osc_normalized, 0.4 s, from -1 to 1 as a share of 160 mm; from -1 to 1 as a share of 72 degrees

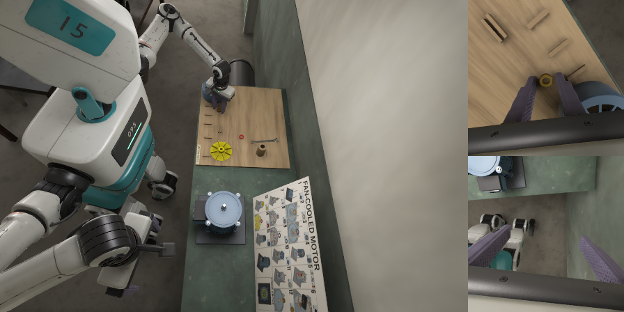R 309 -315 357, 0 0 -100, 0 -100 0, 128. L 316 435 27, 0 0 -100, -96 29 0, 38. Base. Camera 475 -338 1019, -2 47 -88, 97 22 9

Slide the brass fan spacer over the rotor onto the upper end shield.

[0.000, 0.000, 0.000, 0.000, 0.000, 0.000, -1.00, 0.002, 0.000, -0.004, 0.000, 0.000, 0.000, 0.72, 0.000, 0.000, 0.000]
